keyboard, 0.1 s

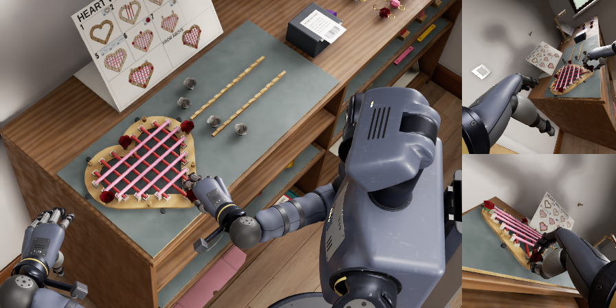R -7 1570 925, -30 83 47, -46 -55 69, 30, tips 15 24 125, 24 71 126, 6 69 125, -11 43 56, -22 42 51. L -271 1374 685, 8 91 40, -8 40 -91, 96, tips 15 12 123, 21 -106 124, 4 -106 125, -13 -107 122, -28 -104 102. Camera 1621, 5 83 56, 100 -5 0

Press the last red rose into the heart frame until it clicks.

R> ring 0 -1 2 little 0 -1 2
